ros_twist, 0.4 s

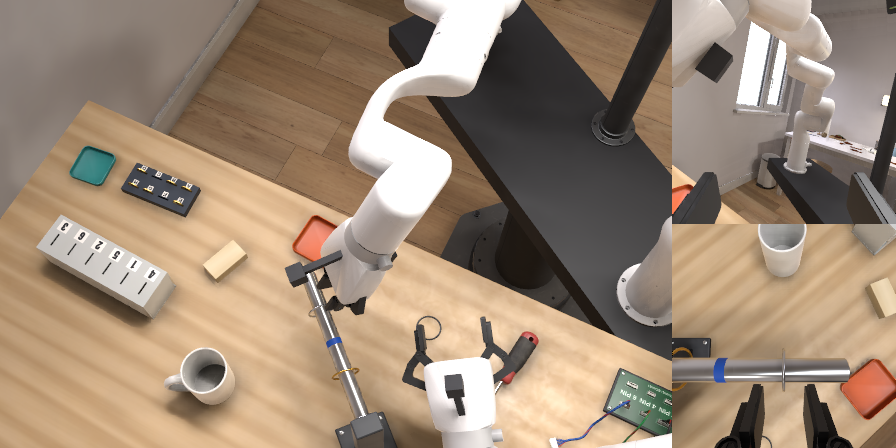R 607 122 232, 40 -5 -91, -15 -99 -1, 30. L 479 263 215, -38 -89 26, -88 43 20, 89. Camera 759 537 1426, -16 -39 -91, -87 48 -5

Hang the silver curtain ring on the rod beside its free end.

right_twist: {linear: {x: -0.053, y: -0.014, z: 0.153}, angular: {x: 0.00, y: -0.01, z: 0.00}}
right_gripper: {position: 0.070}
left_twist: {linear: {x: 0.000, y: 0.000, z: 0.000}, angular: {x: 0.00, y: 0.00, z: 0.00}}
left_gripper: {position: 0.089}
